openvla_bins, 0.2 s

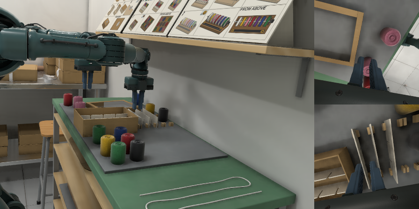R -82 7 1216, -8 97 24, 90 -3 44, 15. L -316 -83 1331, -10 97 22, -80 6 -60, 13. Base. Camera 369, 9 -97 -22

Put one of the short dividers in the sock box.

121 139 128 128 127 128 35 128 128 128 128 128 128 30 128 128 128
